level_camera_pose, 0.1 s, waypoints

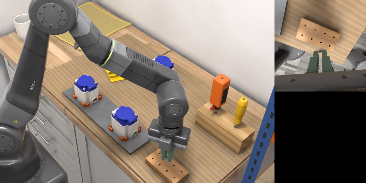R 96 875 689, 0 100 0, 93 0 -36, 8. Base. Camera 991, 1 67 74, 100 -1 0
R524719422500600500593500464008 B500500500

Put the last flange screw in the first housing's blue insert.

R507712441500600500594500465005
